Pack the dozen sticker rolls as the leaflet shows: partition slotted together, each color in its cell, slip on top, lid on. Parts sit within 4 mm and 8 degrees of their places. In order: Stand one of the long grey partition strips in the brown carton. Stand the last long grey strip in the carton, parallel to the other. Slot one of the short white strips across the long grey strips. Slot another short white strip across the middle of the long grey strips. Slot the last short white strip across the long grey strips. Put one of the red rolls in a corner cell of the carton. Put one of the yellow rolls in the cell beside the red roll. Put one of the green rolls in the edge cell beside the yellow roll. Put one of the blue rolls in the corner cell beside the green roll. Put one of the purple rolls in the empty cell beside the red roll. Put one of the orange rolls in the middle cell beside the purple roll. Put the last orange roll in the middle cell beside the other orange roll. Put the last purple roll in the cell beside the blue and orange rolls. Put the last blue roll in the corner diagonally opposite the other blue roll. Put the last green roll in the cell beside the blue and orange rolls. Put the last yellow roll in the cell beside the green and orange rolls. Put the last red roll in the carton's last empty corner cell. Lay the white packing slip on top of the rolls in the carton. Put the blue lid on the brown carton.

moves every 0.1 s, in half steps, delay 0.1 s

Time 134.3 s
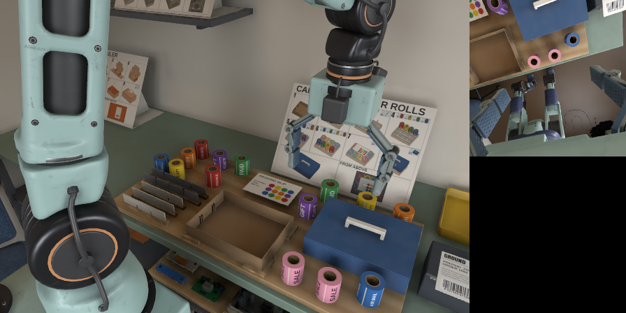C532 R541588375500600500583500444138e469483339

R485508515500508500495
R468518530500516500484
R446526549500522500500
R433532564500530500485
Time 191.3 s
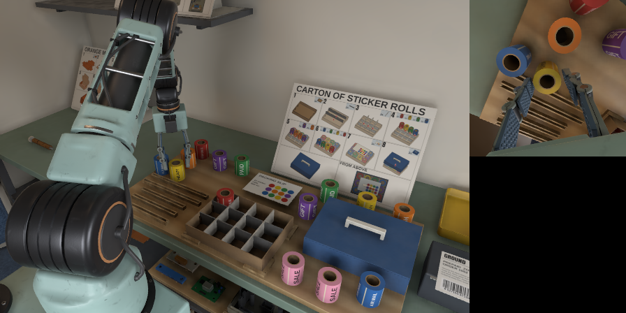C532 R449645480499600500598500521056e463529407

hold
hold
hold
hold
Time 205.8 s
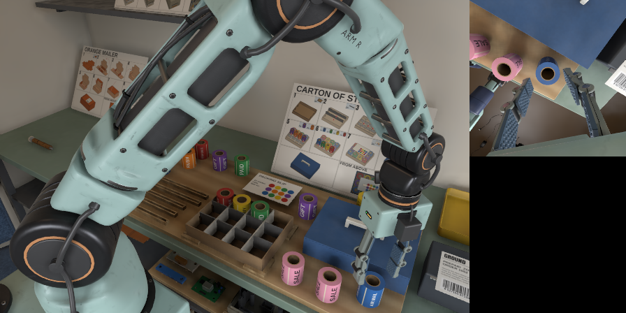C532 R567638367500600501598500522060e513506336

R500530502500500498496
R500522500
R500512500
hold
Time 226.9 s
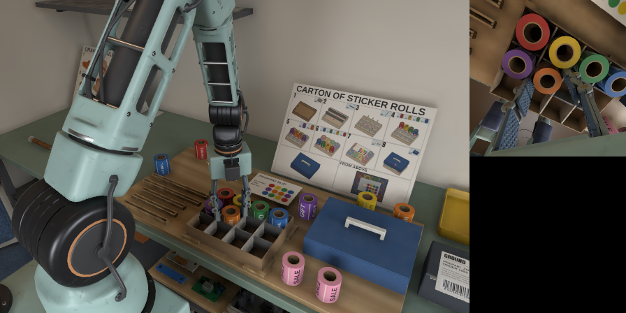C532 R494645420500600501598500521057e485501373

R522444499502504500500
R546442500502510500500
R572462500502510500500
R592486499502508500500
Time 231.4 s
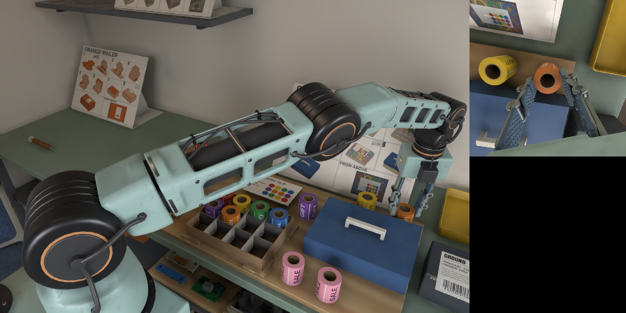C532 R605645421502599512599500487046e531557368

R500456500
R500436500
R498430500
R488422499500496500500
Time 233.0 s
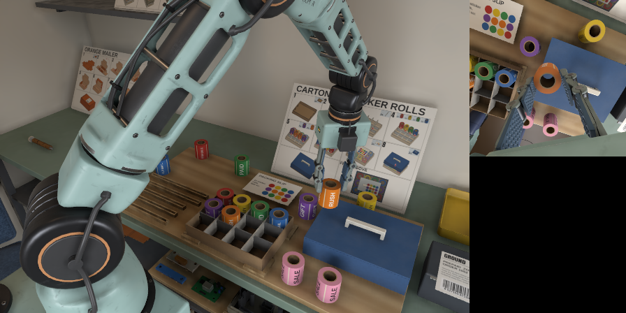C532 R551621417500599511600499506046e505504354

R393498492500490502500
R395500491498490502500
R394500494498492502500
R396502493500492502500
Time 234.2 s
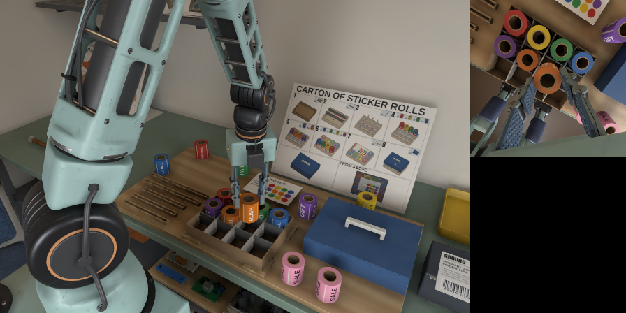C532 R505628413498599510598500521046e485492353

hold
R500500500
R502514500
R502532502
R500544502
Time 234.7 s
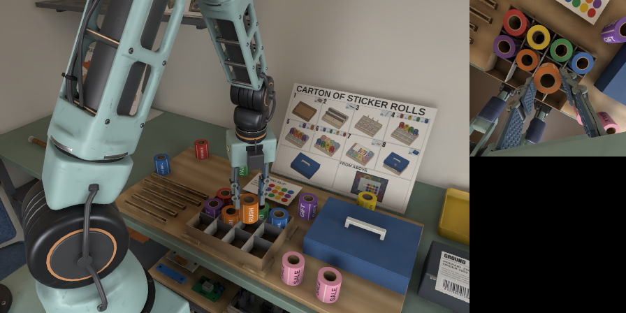C532 R505630413498599510598500521046e486492354

R500546500
R500544498
R500540500
R500530500
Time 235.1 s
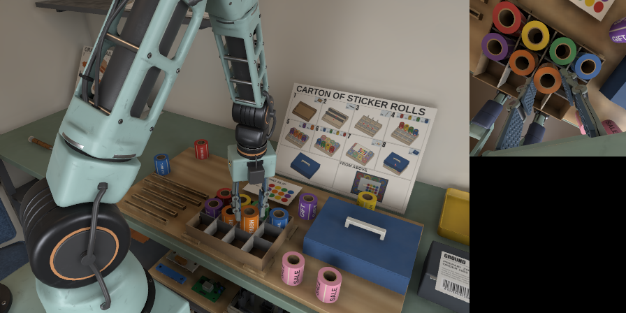C532 R505638413497599510598500521046e491497360

R500518500
R498508500
hold
hold
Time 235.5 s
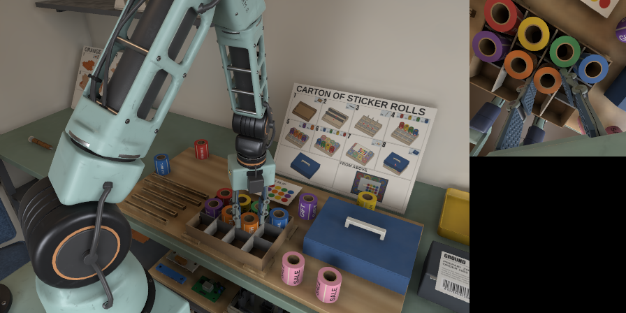C532 R505644413498599510598500521046e493499363

R500500500500498500511
hold
R500500500500500500500
hold
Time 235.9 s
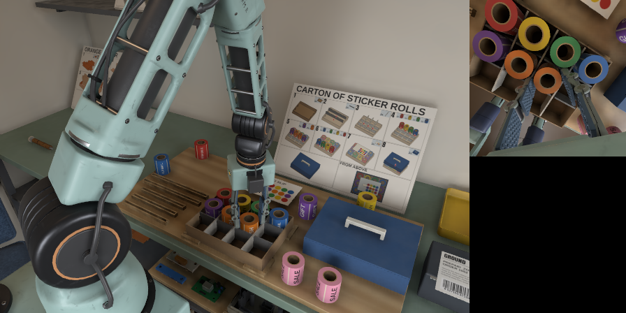C532 R505644413498599510598500522056e493499363

hold
hold
R500480500
R504458502500498500500
R525446511496494498500
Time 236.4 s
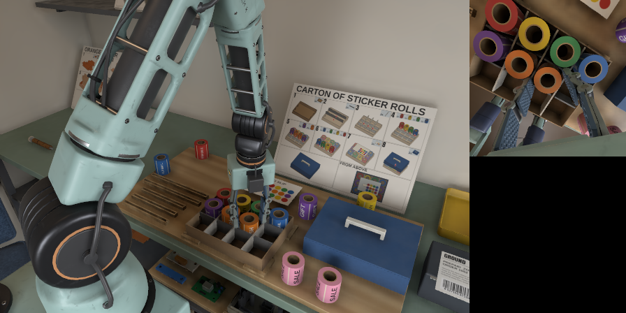C532 R505643413498599510598500521057e492498362

R549448523494490498503
R572466538494490498500
R586488544494492498500
R593500545496492498500
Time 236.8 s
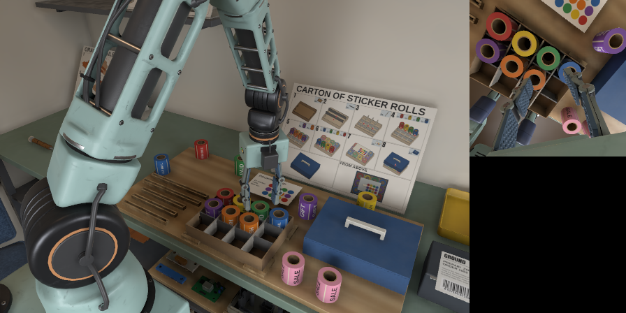C532 R515632418499600507596499527060e492497359

R593504545496492498500
R593510545496492496500
R586518544496492496500
R566524533496492498503
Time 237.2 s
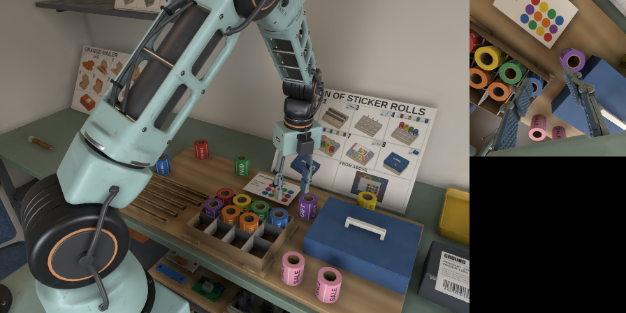C532 R535633428499600503594500533060e503508366

R545524522498494496500
R523516513500496496500
hold
hold
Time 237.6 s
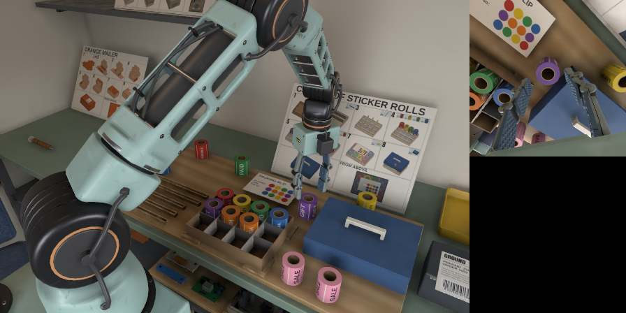C532 R546637434500600500593500538063e509517371

hold
R500500500
hold
hold
R500514500
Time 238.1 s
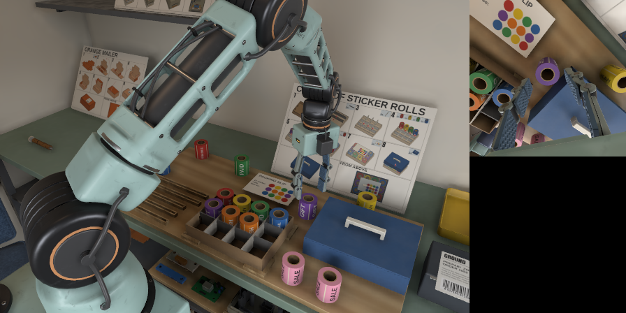C532 R546637434501600501593499538063e509517371

R500528500502500502500
R500536500
R500532500500500500493
R500522502
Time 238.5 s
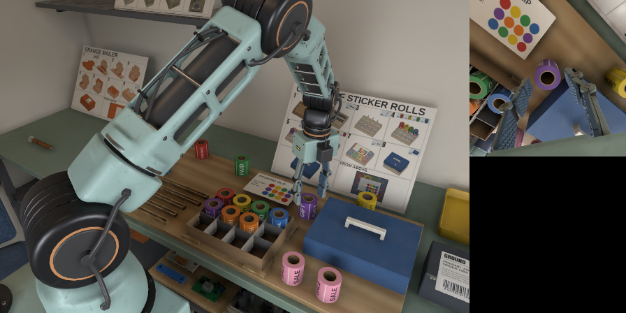C532 R546643433500600501593500538063e511520372

R500510500500500500500
R500504498
hold
hold
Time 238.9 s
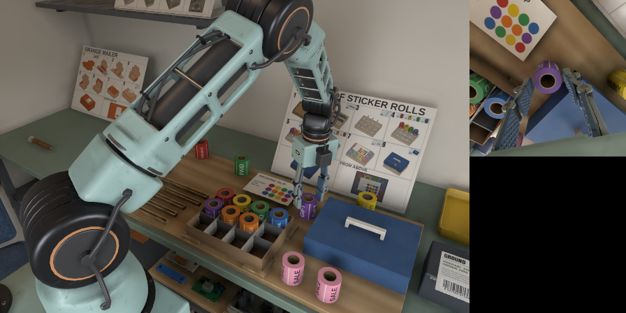C532 R546645434500600501593500538056e511521373

R500500500500500500479
hold
hold
hold
hold
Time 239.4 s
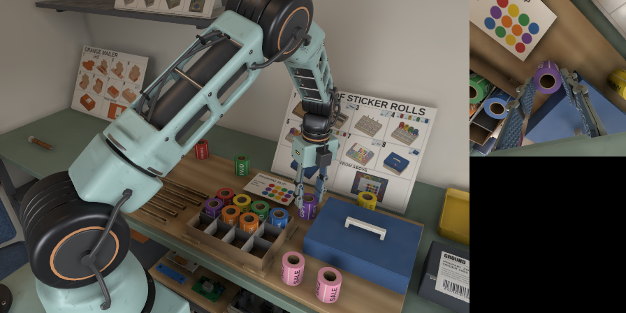C532 R546645434500600501593500538047e511521373

hold
hold
hold
R500476500500502500500
R500450500
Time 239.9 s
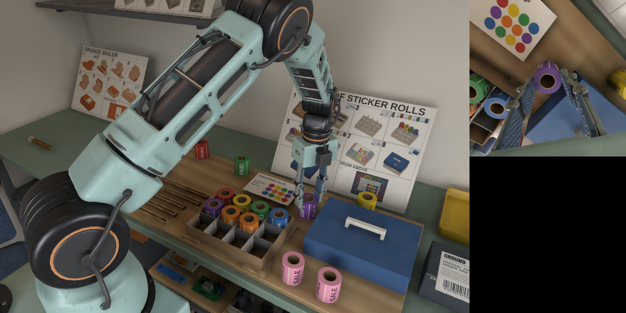C532 R546645434500600501593500538047e511521373

R496420496500506500500e483462475
R489406491500508500500
R466418468500510500500
R441444447498510502500
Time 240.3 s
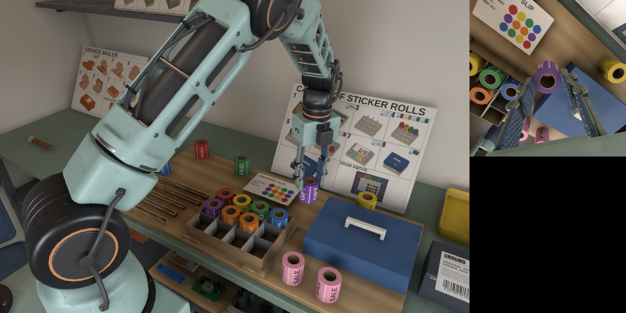C532 R544628432500600502594499533047e507513368

R428472432498510502500
R424490426498508502500
R422502426498508500500
R424510430498508500500
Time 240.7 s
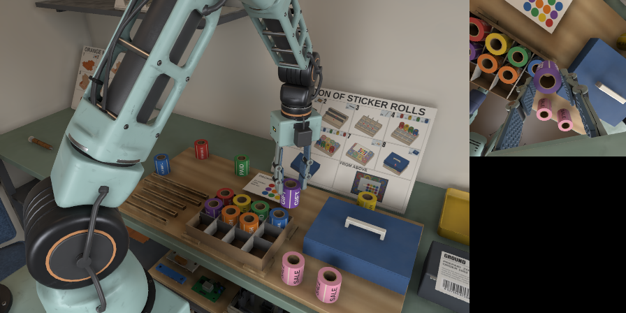C532 R528622417500600501596499527047e495499358

R441520445498506502500
R462528462498506502500
R483526481
R494518494
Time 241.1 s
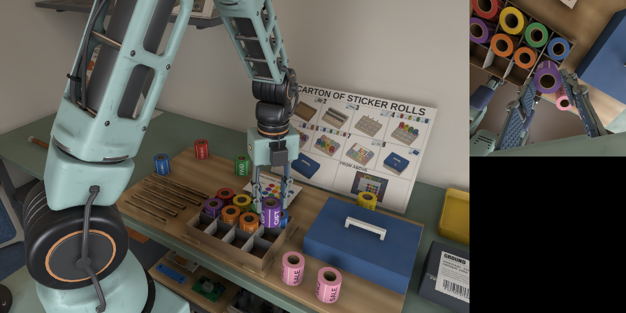C532 R517627406500600501598499522047e488493353

hold
hold
hold
R500516502
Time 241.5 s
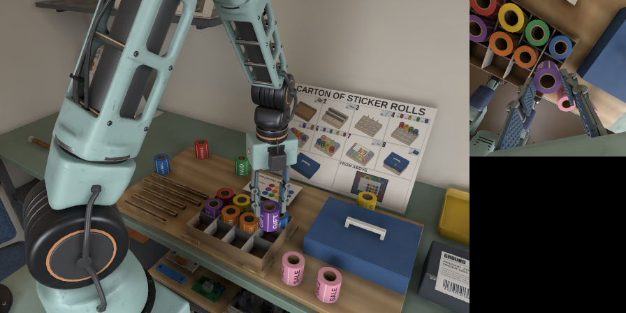C532 R517629406500600500598500522047e488493354

R500534504
R500544502
R500546500
R498544500
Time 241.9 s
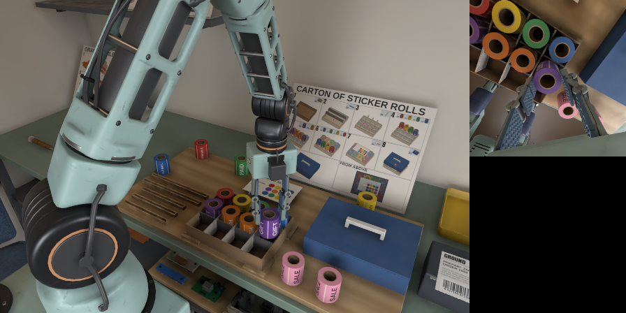C532 R517636406500600500598500522047e492496357

R500540500
R500528500
R500520500
hold
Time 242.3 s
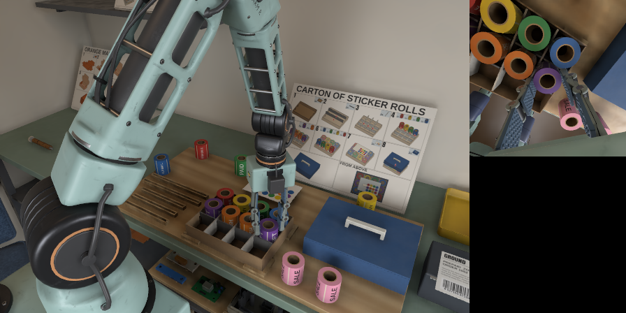C532 R517644406500600500598500522047e495501362

hold
hold
R500500500
R500500500500500500510
hold
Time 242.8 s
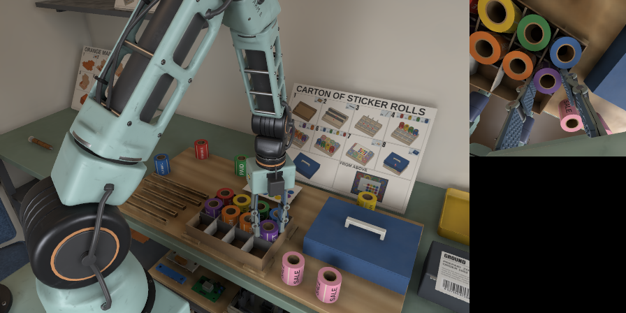C532 R517645406500600500598500522047e496501363

hold
hold
hold
hold
R500480500
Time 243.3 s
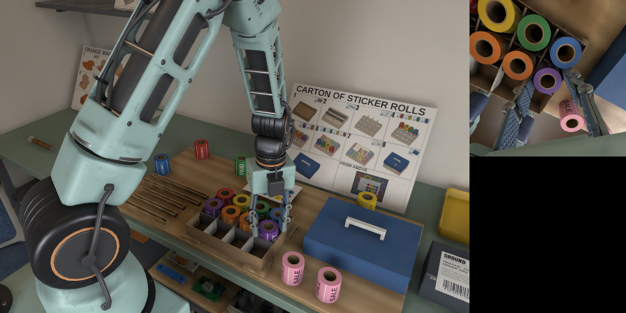C532 R517645406500600500598500522057e496501363

R496458504
R481444519
R464446538
R445464559
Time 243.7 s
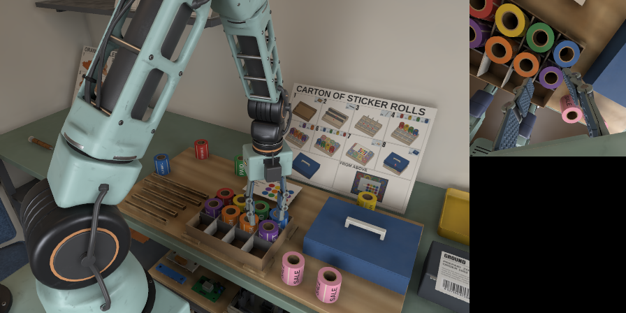C532 R514635409501600501598499522057e492497359

R432486572
R428498576
R428500576
R426500578
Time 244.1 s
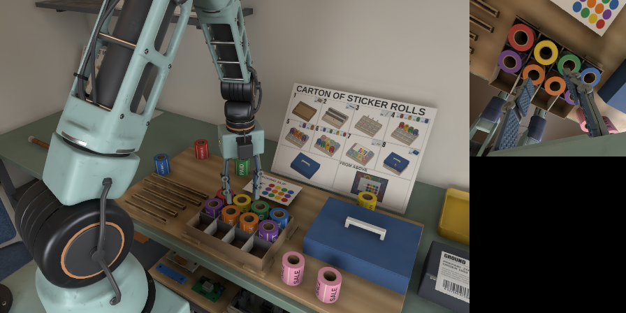C532 R499632424500600500598500522057e485497366

R426500578502500502503
R428500576
R426500576
R426500578
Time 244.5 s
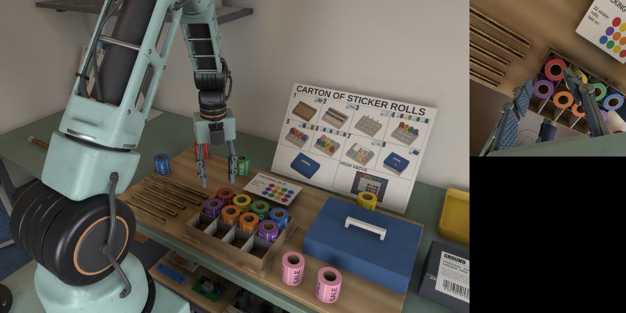C532 R483632441500600500598500522060e480501376

R428500576e477528549
R428500576e477532549
R428500576e471534550
R426500578502500500500e467538550
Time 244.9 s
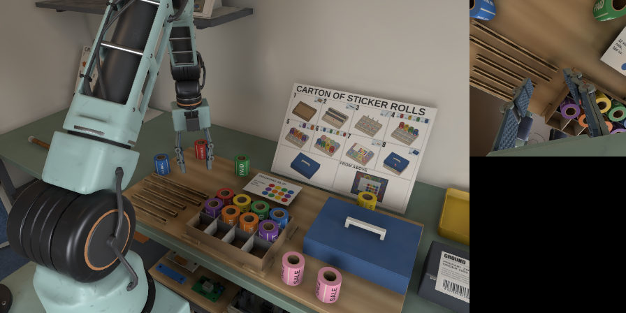C532 R467632458500600500598500522060e474507387

R426500578e465542550
R426502576e462546548
R426504576
R428512576
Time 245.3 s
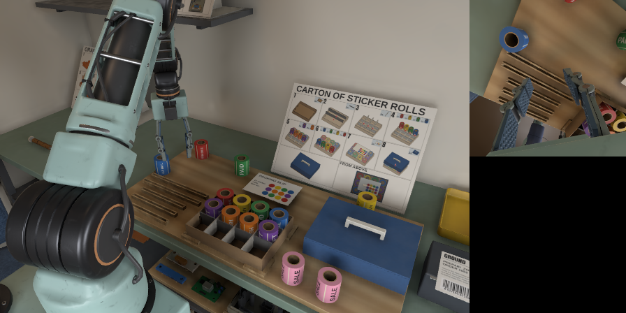C532 R450632474500600500598500521060e466516399

R432518572
R449524555
R466524536
R483516517
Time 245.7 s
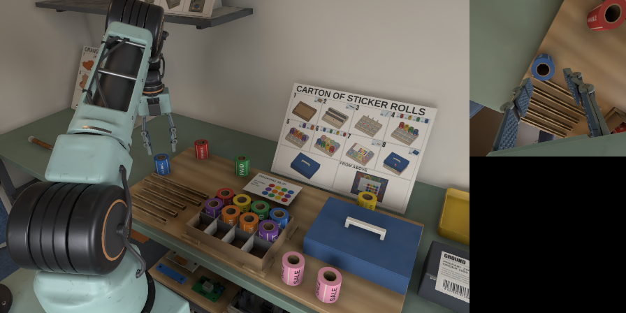C532 R437636488500600500598500521060e457530409

R494504506
hold
hold
R500514498
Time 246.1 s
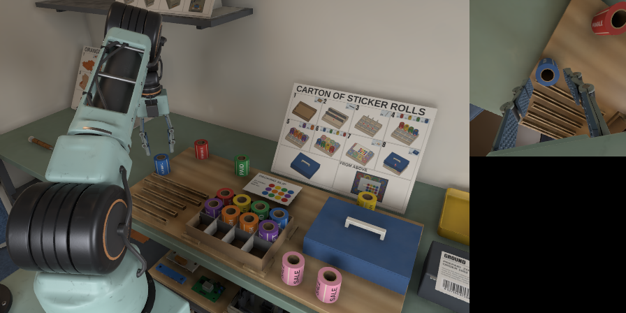C532 R436637489500600501598500521060e455533410

R500528498
R502536498
R500532500500500500496
R500522500
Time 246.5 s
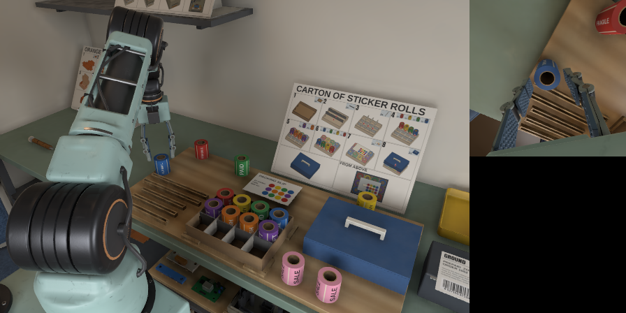C532 R436642489500600501598500521060e455535411

R500512500
hold
hold
R500500500500500500479
